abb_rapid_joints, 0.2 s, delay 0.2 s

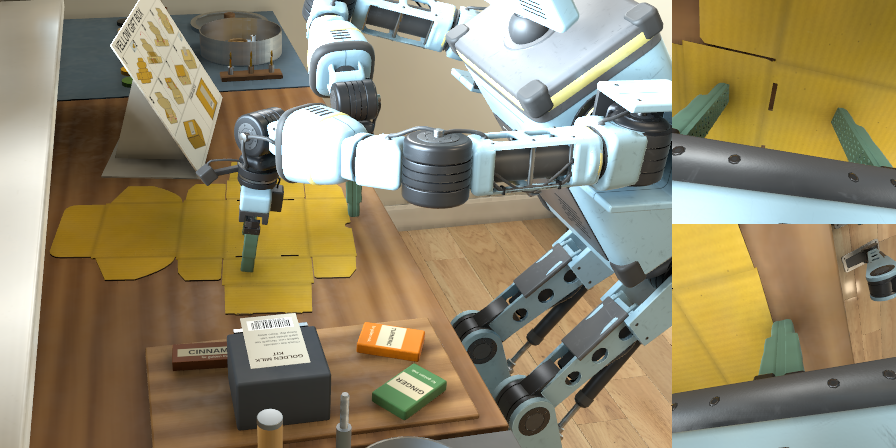R joints 140 22 -110 114 -80 72 9, 421 -57 12, -3 0 -100, -98 20 3, 0. L joints 127 10 -98 66 90 -79 44, 634 35 16, 13 -3 -99, -22 -98 0, 110. Torso joints 299. Base. Camera 899 1407 823, -25 -84 -48, -96 28 2
T_ROB_R: MoveAbsJ [139.8,21.9,-109.8,113.9,-79.5,71.6,8.8], vmax, fine, tool0;
T_ROB_R: g_MoveTo 0.0;
T_ROB_L: MoveAbsJ [126.8,9.7,-97.6,66.4,90.1,-79.1,44.4], vmax, fine, tool0;
T_ROB_L: g_MoveTo 109.7;
Set_torso [299.0];
Set_base [0.0,0.0,0.0];

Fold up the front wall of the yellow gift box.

T_ROB_R: MoveAbsJ [142.9,20.4,-112.5,117.5,-86.4,69.9,15.4], vmax, fine, tool0;
T_ROB_L: MoveAbsJ [125.4,8.8,-98.8,65.0,89.2,-78.2,44.1], vmax, fine, tool0;
T_ROB_L: g_MoveTo 110.0;
Set_base [0.1,0.0,0.0];
